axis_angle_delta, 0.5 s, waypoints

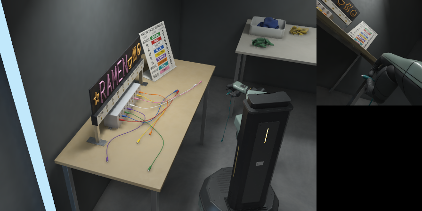R 553 -21 759, 50 43 -76, 56 51 66, 0, tips 22 45 128, 25 69 131, 8 54 76, -13 52 68. Base. Camera -1654 845 2305, 80 -11 -59, -14 -99 0

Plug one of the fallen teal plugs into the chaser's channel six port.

position: 0.0 0.0 0.0; rotation: -0.27 -0.94 0.23 0.1; thumb: 0.0 0.6 -0.3; index: 0.1 -0.5 -0.2; middle: 0.0 -0.1 0.0; ring: 0.0 -0.1 0.0
base: 0.0 0.0 0.0
